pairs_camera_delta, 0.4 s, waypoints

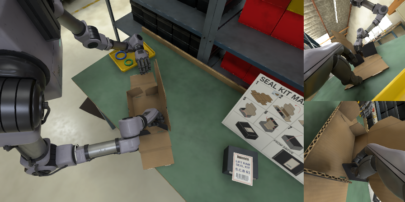R 26 111 863, 56 50 66, 18 -85 49, 0, tips 13 41 122, 21 54 125, 5 51 124, -11 50 120, -28 47 109. L -59 -175 1049, 21 95 24, -13 -21 97, 47, tips 13 -9 125, 22 -69 125, 5 -73 125, -13 -69 122, -33 -69 110. Base. Camera 841, -6 -52 -85

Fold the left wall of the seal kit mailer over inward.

R: position x=-4 y=+9 z=+10 rotation rx=-0.6 ry=-1.3 rz=+0.3 thumb thumb_x=+7 thumb_y=+35 thumb_z=-21 index index_x=-2 index_y=-23 index_z=-12 middle middle_x=+0 middle_y=-9 middle_z=-5 ring ring_x=+0 ring_y=+0 ring_z=+0 little little_x=+0 little_y=+1 little_z=+0 | L: position x=-1 y=+2 z=-9 rotation rx=-1.0 ry=+0.2 rz=+0.0 grip=-15 thumb thumb_x=+2 thumb_y=-14 thumb_z=-1 index index_x=+0 index_y=+0 index_z=+0 middle middle_x=+0 middle_y=+0 middle_z=+0 ring ring_x=+0 ring_y=+0 ring_z=+0 little little_x=+0 little_y=+0 little_z=+0 | base forward=+0 left=+0 turn_left=+0.0
